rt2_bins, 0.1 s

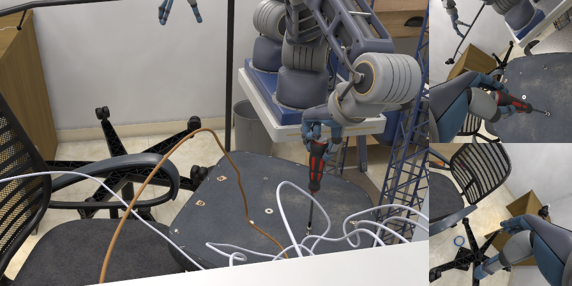R 521 8 951, 0 0 -100, 100 0 0, 81, tips 13 -10 103, 18 89 104, 3 90 105, -11 90 102. L 336 579 863, 2 -4 -100, -32 95 -5, 21, tips 12 -20 104, 20 -53 105, 5 -55 105, -8 -36 47. Camera 651 1224 1289, -16 -84 -51, -98 18 1

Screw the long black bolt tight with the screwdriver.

0 128 128 128 128 128 128 0 128 128 128 128 128 128 128 128 128 128 128 128 129 129 128 128 128 172 236 128 128 128 128 128 128 128 128 128 128 128 128
